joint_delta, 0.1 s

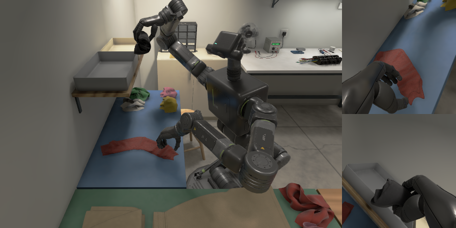R joints 146 44 -68 103 -102 105 -124, 443 -205 1282, 42 -3 -91, 90 -6 42, 14, tips 15 35 123, 21 64 125, 4 63 125, -13 61 122, -28 61 109. L joints 101 48 -86 129 74 -59 31, 417 64 866, 1 -2 -100, -59 81 -2, 42, tips 15 -18 124, 21 -75 125, 4 -75 125, -12 -76 122, -28 -78 109. Torso joints 171. Base. Camera 702 760 1538, -32 -77 -55, -92 39 0

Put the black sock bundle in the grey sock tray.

R490482475428458489460487t501508498i500495498m500498500r500499500l500500500 L500500500500500500500501t500500500i500501500m500500500r500499500l500500500 B500500500
